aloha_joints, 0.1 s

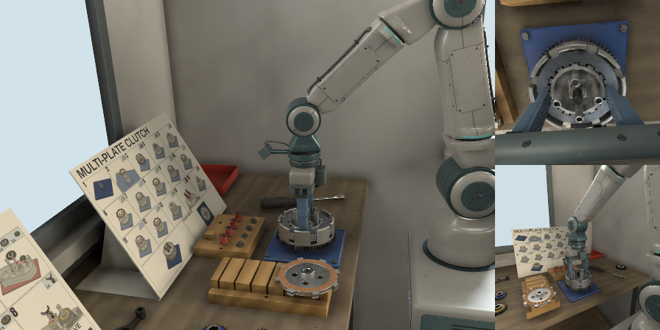R joints -10 4 1 129 0 47 11, 397 67 901, -1 0 -100, 1 -100 0, 70. Torso joints 413. Base. Camera 230 1056 1402, 27 -90 -35, -96 -26 -6
[-0.173, 0.077, 0.024, 2.257, -0.003, 0.819, 0.188, 0.63, 0.413, 0.000, 0.000, 0.000]

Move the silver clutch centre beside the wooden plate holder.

[-0.173, 0.074, 0.024, 2.260, -0.003, 0.814, 0.188, 0.63, 0.413, 0.000, 0.000, 0.000]
